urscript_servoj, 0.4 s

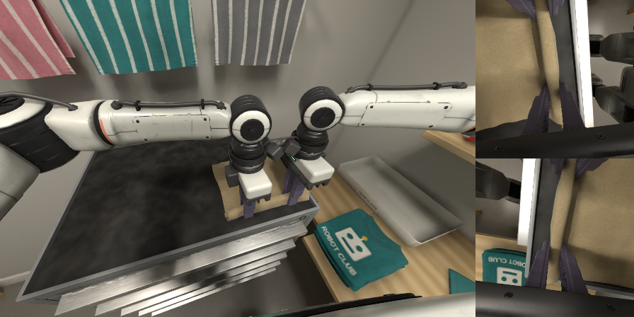R joints 101 49 -100 121 99 -87 -28, 365 -189 983, -7 -1 -100, 99 15 -7, 17. L joints 94 4 -91 96 98 -88 11, 347 -63 983, -7 -1 -100, -99 -15 8, 17. Torso joints 403. Base. Head -8 45. Camera 150 -11 1374, 70 -10 -71, -14 -99 0
servoj([1.7662, 0.8514, -1.7499, 2.1032, 1.7240, -1.5124, -0.4929]) # right
rq_move(221) # right
servoj([1.6326, 0.0650, -1.5904, 1.6823, 1.7049, -1.5304, 0.1973]) # left
rq_move(221) # left
set_torso([0.403])
set_base([0.000, 0.000, 0.0000])
set_head([-0.1392, 0.7869])

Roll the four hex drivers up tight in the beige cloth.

servoj([1.7629, 0.8392, -1.7482, 2.0860, 1.7209, -1.5124, -0.4979]) # right
rq_move(172) # right
servoj([1.6334, 0.0621, -1.5930, 1.6665, 1.7009, -1.5372, 0.1759]) # left
rq_move(171) # left
set_base([0.000, 0.000, -0.0001])
set_head([-0.1392, 0.7839])
